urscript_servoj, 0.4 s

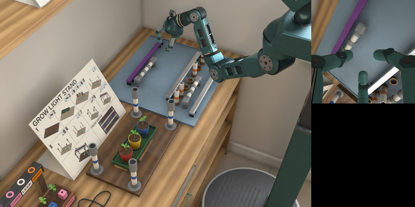R joints 26 41 102 27 -88 162, 615 -173 185, 33 4 -94, -94 -10 -34, 42, tips 0 -29 152, 25 15 152, -26 15 152. Torso joints 611. Base. Camera -64 1197 1327, 33 -62 -71, -88 -47 0
servoj([0.4484, 0.7137, 1.7886, 0.4710, -1.5386, 2.8252])
rq_move(183)
set_thumb([0.000, -0.029, 0.152])
set_index([0.025, 0.015, 0.152])
set_middle([-0.026, 0.015, 0.152])
set_torso([0.611])
set_base([0.000, 0.000, 0.0000])

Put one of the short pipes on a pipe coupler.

servoj([0.6397, 0.6233, 1.8957, 0.4874, -1.5519, 2.8181])
set_thumb([0.000, -0.028, 0.152])
set_index([0.026, 0.015, 0.152])
set_middle([-0.026, 0.014, 0.152])
set_base([0.000, 0.000, -0.0003])
